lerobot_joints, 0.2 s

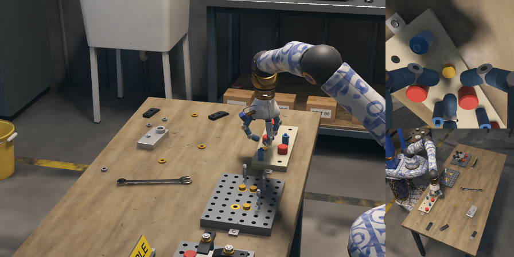R joints 19 47 -50 84 37 67 4, 397 -405 50, -1 0 -100, 19 -98 0, 29, tips 0 -22 132, 19 11 132, -19 11 132. Torso joints 453. Base. Camera 597 1322 944, 1 -90 -44, -100 0 -2
{"j1.pos": 19.1, "j2.pos": 47.3, "j3.pos": -49.9, "j4.pos": 83.8, "j5.pos": 37.0, "j6.pos": 66.9, "j7.pos": 4.1, "grip.pos": 20, "thumb_x.pos": 0.0, "thumb_y.pos": -22.2, "thumb_z.pos": 132.5, "index_x.pos": 19.2, "index_y.pos": 11.4, "index_z.pos": 132.3, "middle_x.pos": -19.2, "middle_y.pos": 11.4, "middle_z.pos": 132.0, "t1.pos": 452.5, "forward.pos": 0.0, "left.pos": 0.0, "turn_left.pos": 0.0}

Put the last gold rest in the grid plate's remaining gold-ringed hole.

{"j1.pos": 18.9, "j2.pos": 47.2, "j3.pos": -49.9, "j4.pos": 84.2, "j5.pos": 37.1, "j6.pos": 66.3, "j7.pos": 4.1, "grip.pos": 20, "thumb_x.pos": 0.0, "thumb_y.pos": -21.4, "thumb_z.pos": 132.6, "index_x.pos": 18.5, "index_y.pos": 10.7, "index_z.pos": 132.4, "middle_x.pos": -18.5, "middle_y.pos": 10.6, "middle_z.pos": 132.1, "t1.pos": 452.6, "forward.pos": 0.0, "left.pos": 0.0, "turn_left.pos": 0.0}
